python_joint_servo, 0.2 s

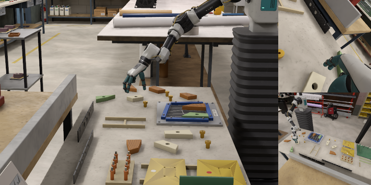R joints -18 57 66 29 -35 61, 278 -721 844, 0 0 -100, 54 -84 0, 93, tips 15 -7 124, 24 100 126, 6 100 125, -10 40 66, -21 39 59. Torso joints 455. Base. Camera 2615 -599 1473, -96 -4 -27, -5 100 1
arm.servo_j([-0.314, 0.998, 1.160, 0.504, -0.604, 1.061])
arm.gripper.move(0.093)
arm.move_thumb(0.015, -0.007, 0.124)
arm.move_index(0.024, 0.100, 0.126)
arm.move_middle(0.006, 0.100, 0.125)
arm.move_ring(-0.010, 0.040, 0.066)
arm.move_little(-0.021, 0.039, 0.059)
torso.move(0.455)
base.move(0.000, 0.000, 0.000)

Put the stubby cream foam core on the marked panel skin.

arm.servo_j([-0.276, 0.964, 1.120, 0.491, -0.594, 1.023])
arm.gripper.move(0.092)
arm.move_index(0.024, 0.100, 0.125)
arm.move_middle(0.006, 0.101, 0.125)
arm.move_ring(-0.010, 0.040, 0.065)
